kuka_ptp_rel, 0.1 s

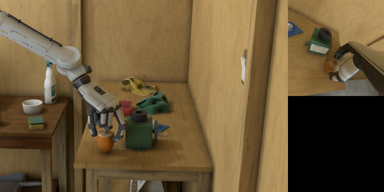R joints -4 -2 124 -51 39 57, 582 -30 70, 0 0 -100, 83 -55 0, 67, tips 21 22 177, 33 111 178, 9 111 178, -14 57 91, -31 57 81. Torso joints 369. Camera 398 -1622 726, 19 93 -30, 98 -19 3

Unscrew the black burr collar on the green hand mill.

PTP_REL {A1 -1.15, A2 -0.06, A3 -2.49, A4 -1.37, A5 6.28, A6 1.19}
GRIP(68.2)
SET_ring({ring_x 0.0, ring_y -0.3, ring_z 1.8})
SET_little({little_x -0.4, little_y -0.3, little_z 1.6})
